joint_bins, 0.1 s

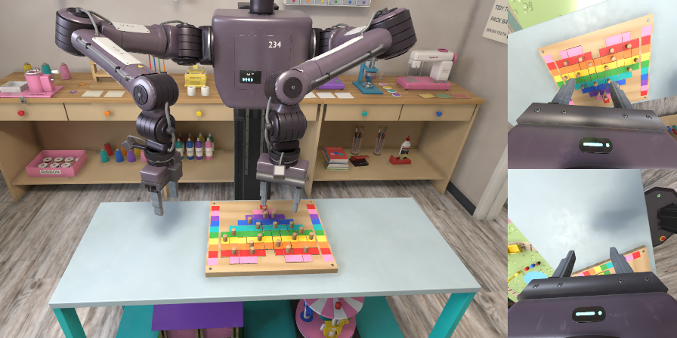R joints 113 53 -122 110 -73 8 75, 449 -258 126, 0 0 -100, -94 35 0, 66. L joints 110 11 -115 88 -69 20 -33, 495 21 151, -1 0 -100, -33 -94 0, 66. Torso joints 706. Base. Camera 1133 -96 651, -84 7 -53, 6 100 3

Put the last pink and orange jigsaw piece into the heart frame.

done
